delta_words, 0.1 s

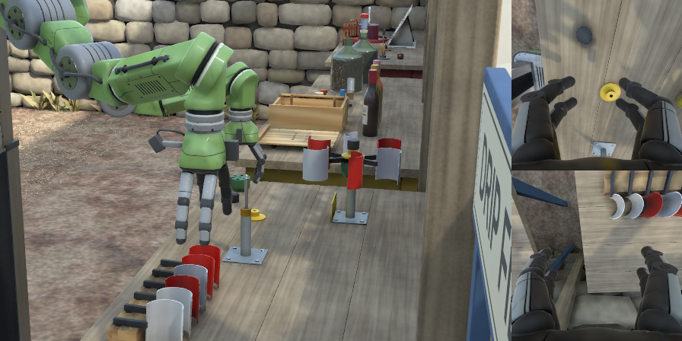R -75 447 1285, 0 100 0, 20 0 98, 126, tips 18 -74 147, 18 74 147, -18 74 147, -18 -74 147. L -32 621 2140, 1 100 0, 100 -1 -6, 64, tips 18 40 147, 18 -40 147, -18 -40 147, -18 40 147. Base. Camera 718, 0 27 96, 100 -1 0

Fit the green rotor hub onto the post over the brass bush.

R right 0 L left 1 down 5 away 54 tipaway 0 open 1t500501500m500500500r500500500 B500500500
